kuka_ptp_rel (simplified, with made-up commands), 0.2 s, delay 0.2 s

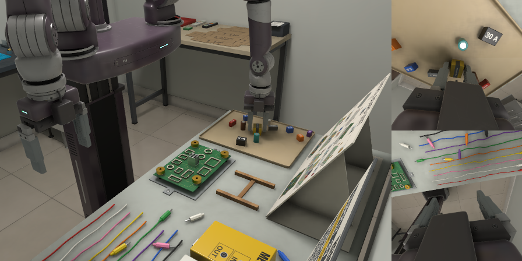R joints 45 14 31 106 0 29 -46, 299 -427 244, 0 1 -100, 0 -100 -1, 94. L joints 5 51 38 83 1 7 -72, 413 220 28, 1 0 -100, -91 -41 -1, 38. Torso joints 826. Base. Camera 833 -740 606, -50 71 -50, 82 57 -2

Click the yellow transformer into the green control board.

L: PTP_REL {A1 -0.05, A2 -0.26, A3 0.01, A4 0.19, A5 -0.04, A6 0.05, A7 0.09}
L: GRIP(0.3)
